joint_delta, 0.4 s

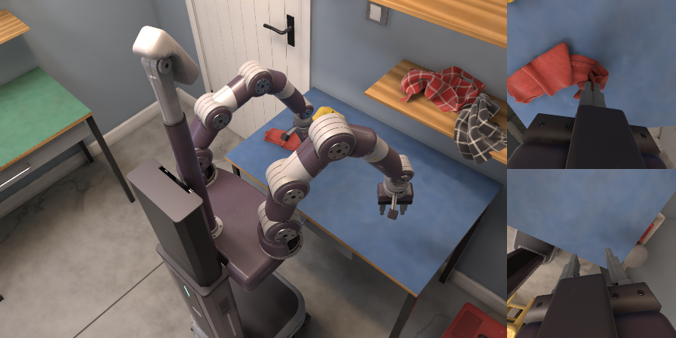R joints 31 10 20 111 8 33 -77, 378 -362 952, 14 1 -99, 63 -78 8, 50. L joints -15 38 21 89 -4 27 -4, 495 83 831, 10 1 -100, -38 -92 -5, 4. Torso joints 661. Base. Camera -384 -659 2066, 41 51 -76, 70 -71 -9

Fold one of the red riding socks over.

R500500500500501500499500 L469546513476485466467496 B500500500
